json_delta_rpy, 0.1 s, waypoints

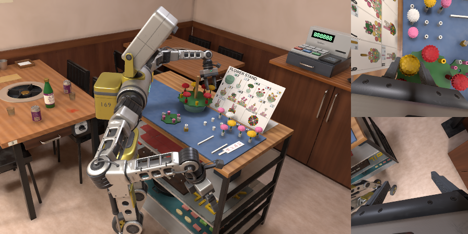R 363 -486 219, 37 21 -91, 49 -87 0, 110. L 462 537 166, 23 -35 -91, -83 -55 0, 48. Base. Camera 221 -1285 1000, 1 86 -51, 100 3 7

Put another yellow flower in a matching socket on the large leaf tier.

{"right": {"rotation": {"roll": -0.1, "pitch": -0.3, "yaw": 0.2}}, "left": {"position": {"x": -1.0, "y": 0.2, "z": -6.0}, "rotation": {"roll": 0.1, "pitch": 0.0, "yaw": 0.2}, "grip": 0.35}}
